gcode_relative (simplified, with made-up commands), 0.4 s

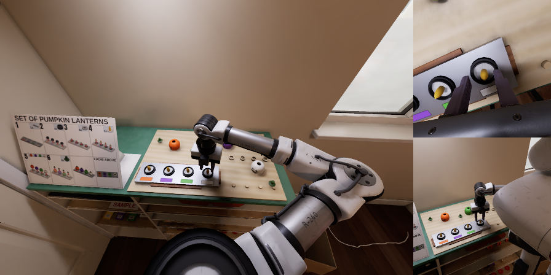R 599 -42 948, 0 -1 -100, -33 -94 1, 36. Base. Camera 253 -8 1448, 73 -7 -68, -9 -100 0

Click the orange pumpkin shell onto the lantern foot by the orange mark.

G91 G1 X44.9 Y37.6 Z26.6 A0.0 B0.0 C0.0 S75.4
